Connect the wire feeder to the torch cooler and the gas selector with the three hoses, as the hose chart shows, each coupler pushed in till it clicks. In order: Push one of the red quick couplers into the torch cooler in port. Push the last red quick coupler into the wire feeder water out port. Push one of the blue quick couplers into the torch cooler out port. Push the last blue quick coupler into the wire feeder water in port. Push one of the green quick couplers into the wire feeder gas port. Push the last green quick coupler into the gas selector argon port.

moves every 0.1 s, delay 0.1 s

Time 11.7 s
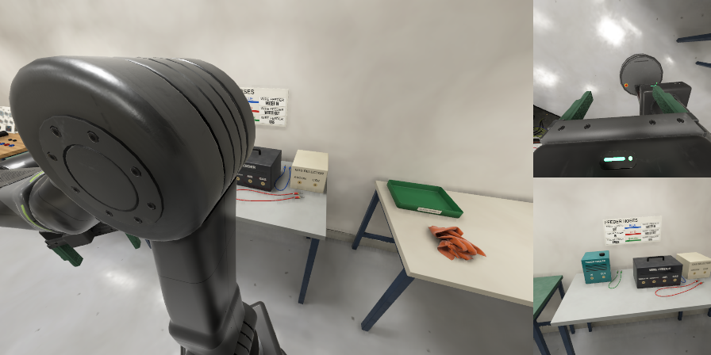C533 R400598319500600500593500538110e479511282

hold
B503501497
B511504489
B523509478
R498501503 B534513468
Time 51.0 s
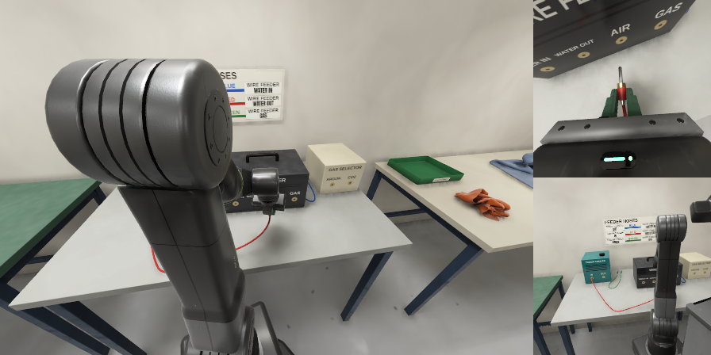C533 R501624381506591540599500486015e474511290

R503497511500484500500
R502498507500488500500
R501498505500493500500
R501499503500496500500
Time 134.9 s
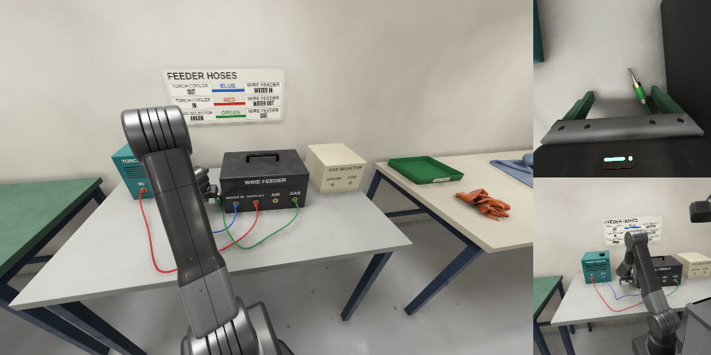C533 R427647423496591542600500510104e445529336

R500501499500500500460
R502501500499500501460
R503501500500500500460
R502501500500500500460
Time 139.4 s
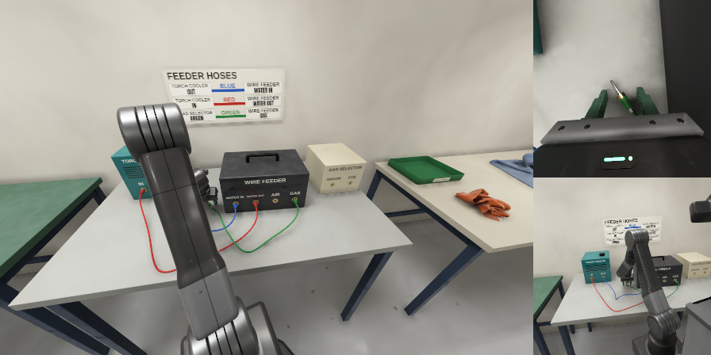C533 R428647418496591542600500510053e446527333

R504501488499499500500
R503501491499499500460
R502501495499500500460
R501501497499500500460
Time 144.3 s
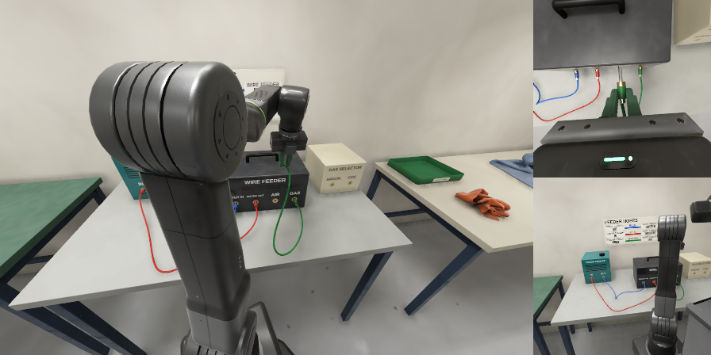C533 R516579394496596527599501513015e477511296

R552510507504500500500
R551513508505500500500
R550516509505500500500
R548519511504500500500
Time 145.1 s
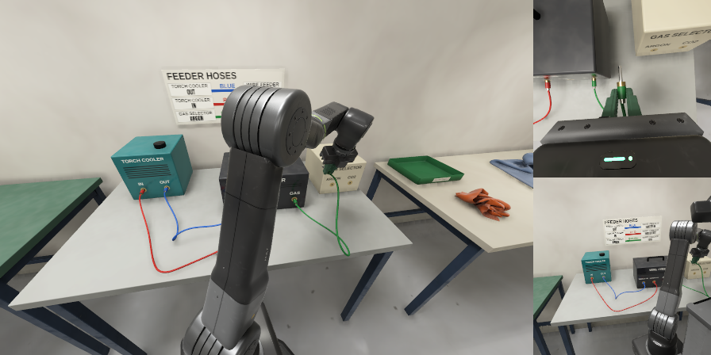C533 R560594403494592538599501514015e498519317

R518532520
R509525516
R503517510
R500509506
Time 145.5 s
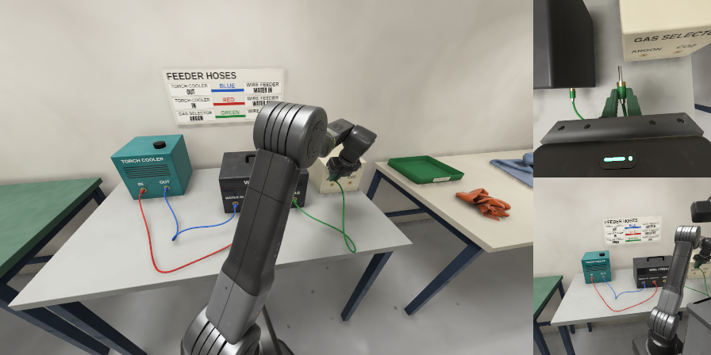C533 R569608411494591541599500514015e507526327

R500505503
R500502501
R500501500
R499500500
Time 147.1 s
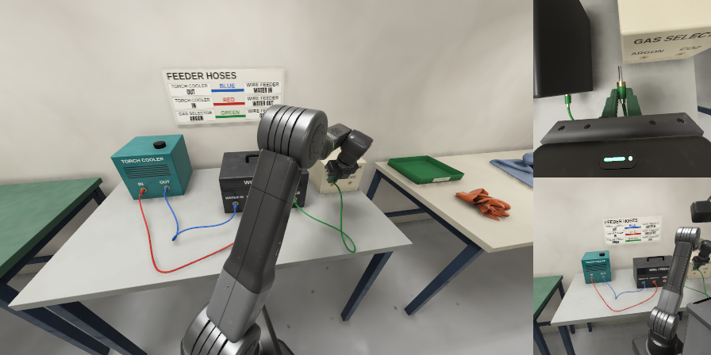C533 R570611414495591541599500514015e508527329

R513519505
R517525507
R518529509501500500500
R519529509
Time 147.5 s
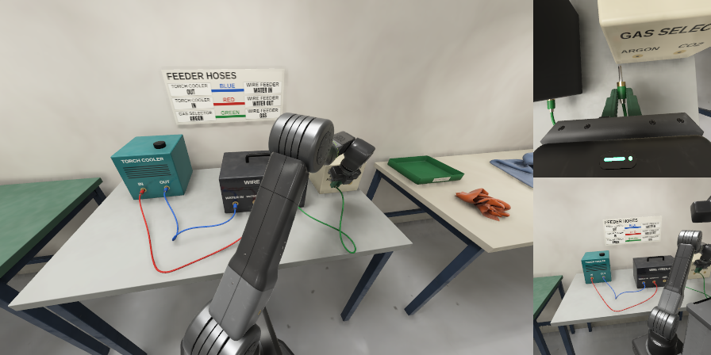C533 R576621416494591541599500514015e513532334

R519528508
R517526508
R510517511
R502507513
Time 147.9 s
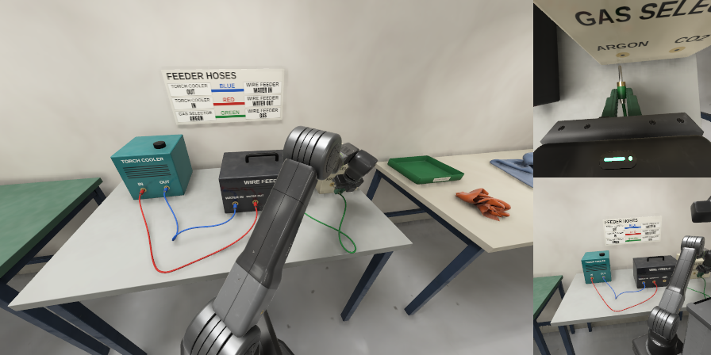C533 R584633420494591541599500514015e521541340

R498501512
R498499510
R498499508
R498499506
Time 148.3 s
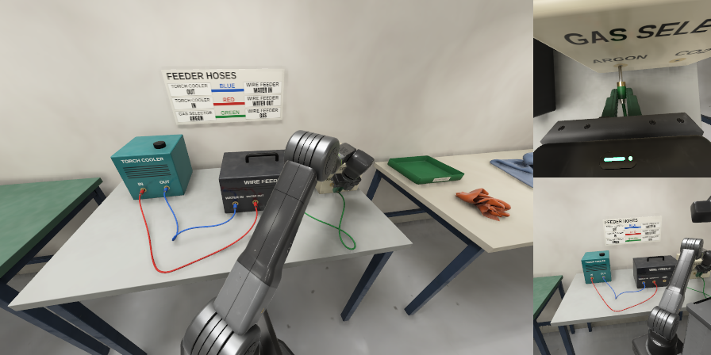C533 R584634426495591541599500514015e522544344

R498499504
hold
hold
hold
R498499502
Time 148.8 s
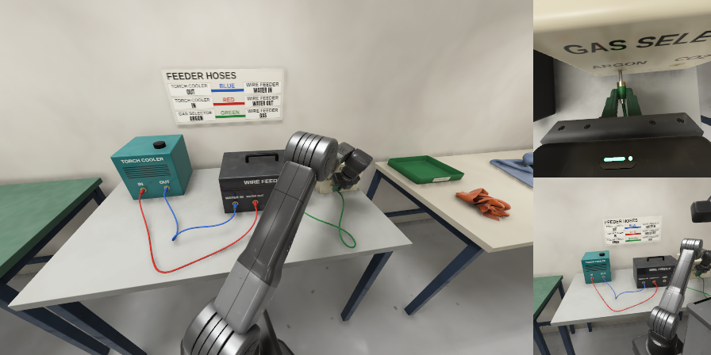C533 R584634427495591542599500514015e522545345

R498499506
R497499509
R497499511501500500500
R497499512
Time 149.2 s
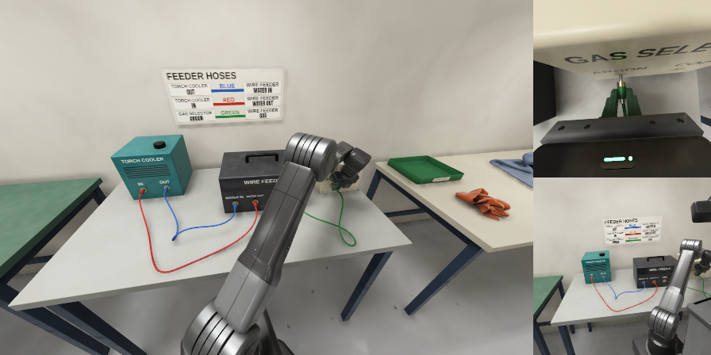C533 R584634430495591541599500514015e522546347

R497499513502500500500
R497500515
R497499514502500500500
R498499510
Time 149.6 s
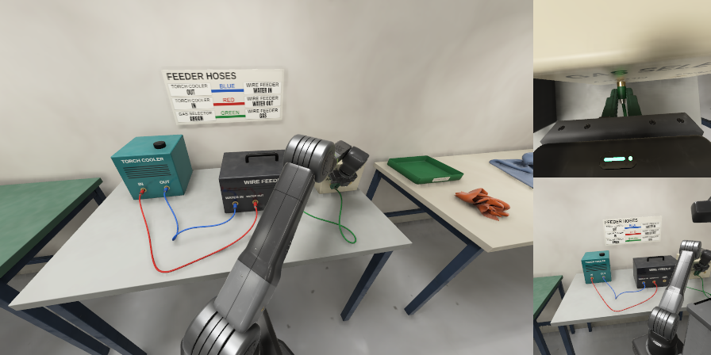C533 R583634433494591541599500514015e522548349

hold
hold
R498499506
R499499503
R499499500501500499500
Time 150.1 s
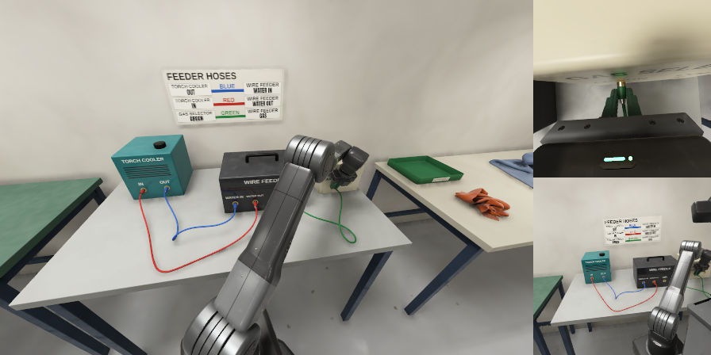C533 R583634433494591541599500514015e522549349

R499499498
R499499498500500500500
hold
hold
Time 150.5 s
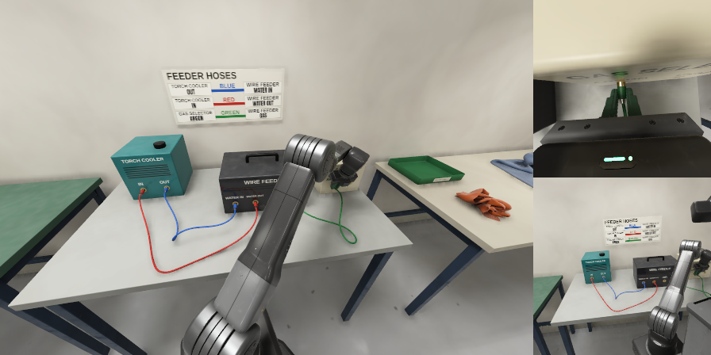C533 R583634432495591542599500513015e522548348

R499499498500500500519
hold
R499499498
hold
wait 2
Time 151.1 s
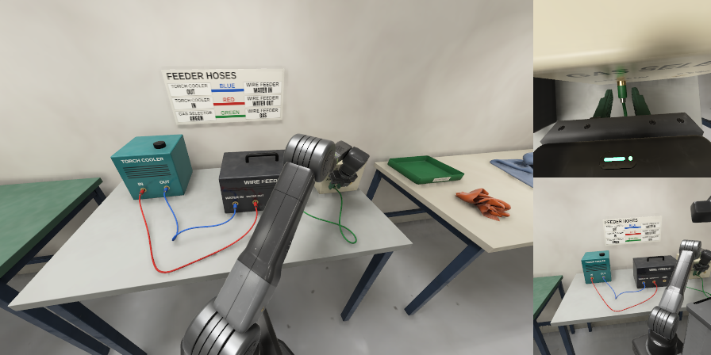C533 R583634432494591542599500513034e522548348

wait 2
R500493497
R500485494
R501473489
R501464484
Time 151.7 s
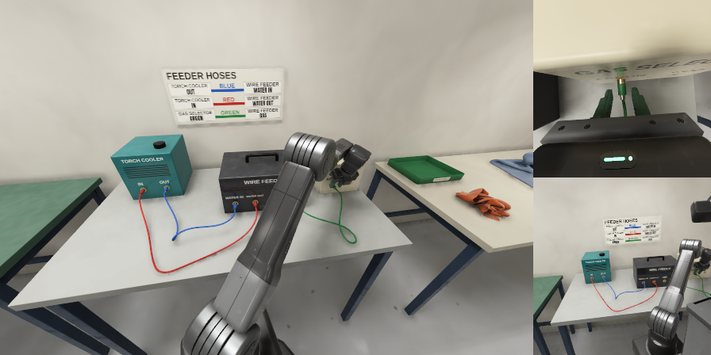C533 R583630431495591542599500513034e522546347

R502457479
R503455475
R504457474
R503463476
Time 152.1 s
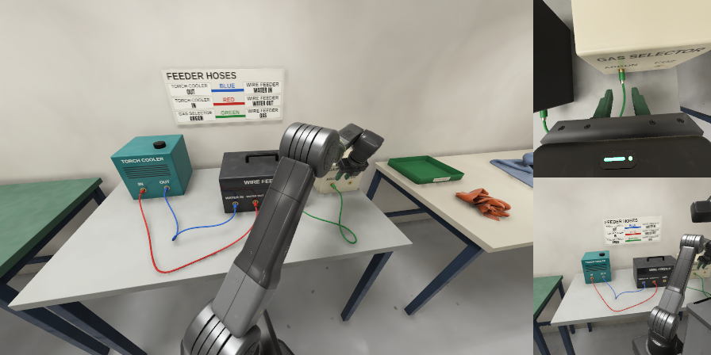C533 R585612421495591542599500513034e519538339

R502474483
R501484489
R500493495
hold
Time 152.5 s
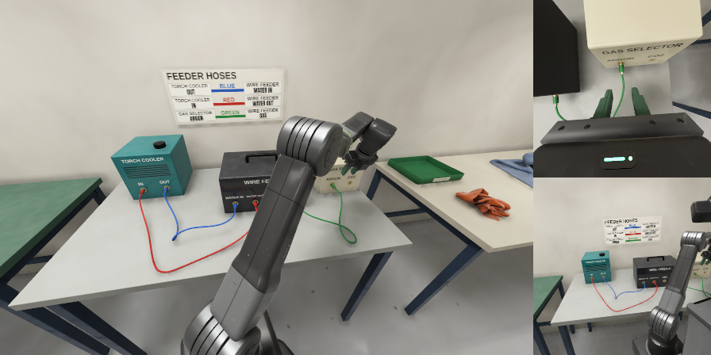C533 R586602415495591542599500513034e517533333

hold
hold
hold
hold
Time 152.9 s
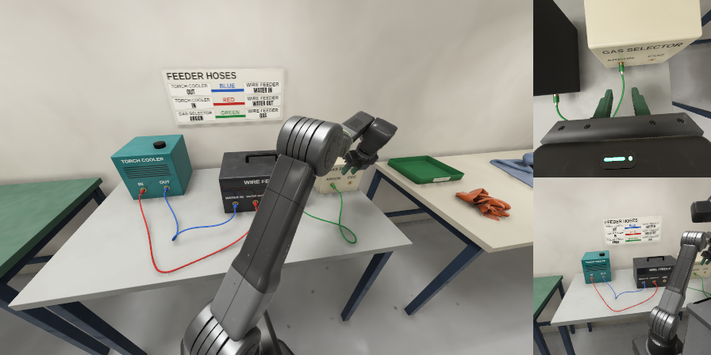C533 R586602415494591542599500513034e517533333

R499499499
hold
hold
hold
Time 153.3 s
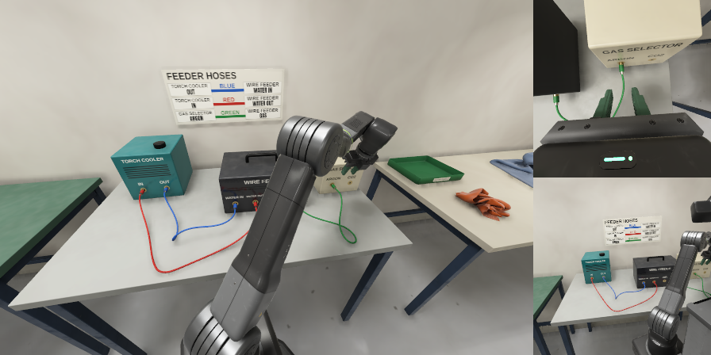C533 R586602415494591542599500513034e517533333

done
